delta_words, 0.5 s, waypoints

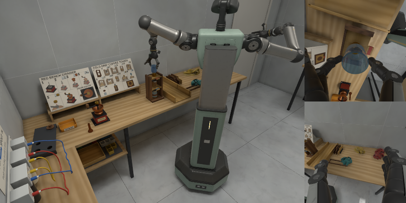R 908 429 1809, -67 34 65, 68 -6 73, 126, tips 0 -75 145, 23 74 147, 0 74 147, -23 74 147. L -4 647 1700, 1 100 2, 70 1 -71, 58, tips 0 39 145, 23 -103 129, 0 -37 147, -23 -100 132. Base. Camera 997, -2 52 85, 100 3 0

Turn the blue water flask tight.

R right 0i500500500m500500500r500500500 L right 0 ccw 4 close 19t500491499i500505504m500513498r500501501 B500500500
